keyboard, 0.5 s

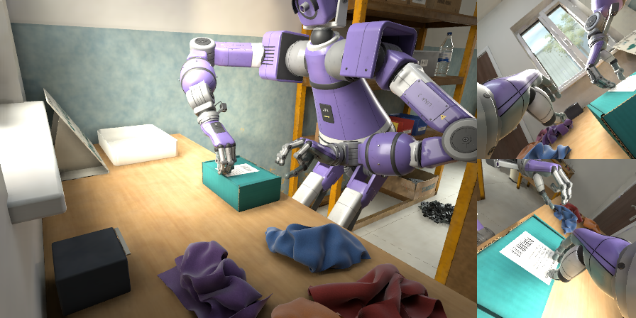R -37 322 850, 0 100 0, 59 0 -80, 22, tips 14 28 125, 20 65 125, 4 66 125, -12 66 122. L 130 284 756, -74 53 -42, 49 85 19, 34, tips 15 -22 124, 24 -71 125, 6 -71 125, -10 -40 66. Base. Camera 1155, 1 33 94, 100 -2 0

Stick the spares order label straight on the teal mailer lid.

R> d11 r1 w7 thumb 0 -1 -1 L> x1
